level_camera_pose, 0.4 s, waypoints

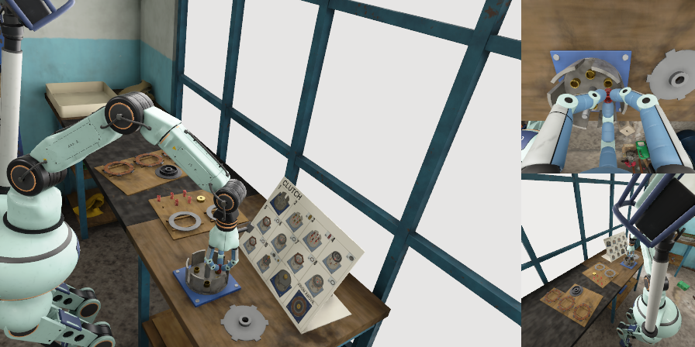R 0 834 922, -1 100 0, 9 0 -100, 8, tips 0 -12 146, 10 6 145, -11 6 145. Base. Camera 922, 7 48 88, 99 -15 0
R500708481499600500509500400008t500500500i500500500m500500500 B500500500

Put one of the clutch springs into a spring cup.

R500713480500600502509502400000t500509495i488493493m512493493
